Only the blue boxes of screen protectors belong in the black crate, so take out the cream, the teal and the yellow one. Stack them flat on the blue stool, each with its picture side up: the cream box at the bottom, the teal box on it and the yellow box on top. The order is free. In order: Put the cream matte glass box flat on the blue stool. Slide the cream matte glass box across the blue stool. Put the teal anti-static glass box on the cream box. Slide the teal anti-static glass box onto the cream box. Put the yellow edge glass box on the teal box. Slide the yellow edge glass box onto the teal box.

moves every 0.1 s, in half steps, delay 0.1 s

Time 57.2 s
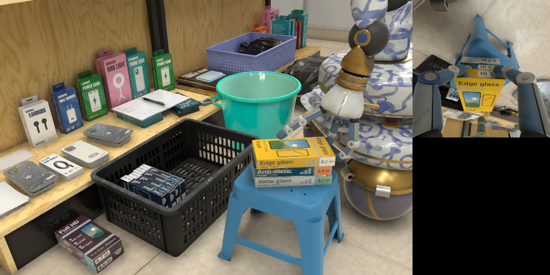C528 R562607431476597498457488411106t500461646i529517647m404555628e578470461

R500500500i501500500
R502496500t500499501
R510474499t500499502
R522450500t500498502
R532438501t500497501
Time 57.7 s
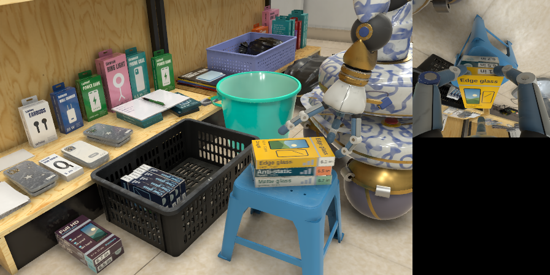C528 R563603431475597498457487411106t500462646i529517647m404555628e580469462

R538434501
R544430500
R542432500
R526460502
R510488501
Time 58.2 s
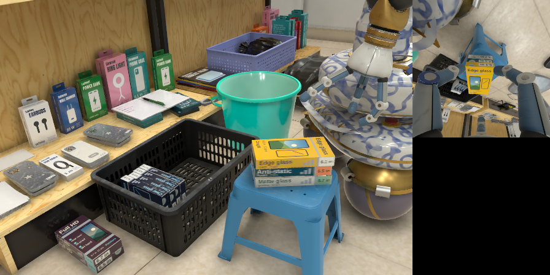C528 R574585431475597498457487411108t500459646i529517647m404555628e592457477

hold
hold
hold
hold
hold
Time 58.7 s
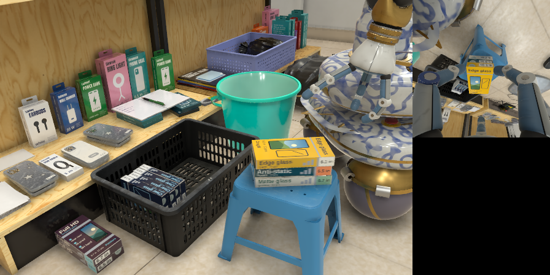C528 R574585432475597498457488410108t500459646i529517647m404555628e593457478

hold
hold
hold
hold
